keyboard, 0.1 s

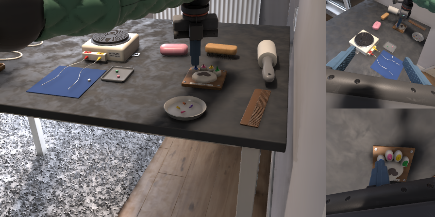R 72 397 924, 1 100 5, 100 -1 0, 0. L -374 175 974, 81 56 17, 15 8 -99, 110. Camera 444, -2 51 86, 100 4 0

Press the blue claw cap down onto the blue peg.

R> r1
